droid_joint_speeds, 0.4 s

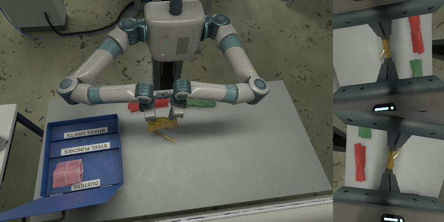R joints 88 42 -75 122 97 -95 -10, 503 -151 1086, 0 13 -99, 100 1 0, 3. L joints 91 13 -80 108 93 -93 6, 504 -60 1087, 1 -12 -99, -100 -2 -1, 4. Torso joints 757. Base. Camera 945 -170 2045, -45 8 -89, 11 99 4

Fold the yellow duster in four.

[0.00, 0.00, 0.00, 0.00, 0.00, 0.00, 0.00, 1.00, 0.00, 0.00, 0.00, 0.00, 0.00, 0.00, 0.00, 1.00, 0.000, 0.006, 0.282, 0.003]
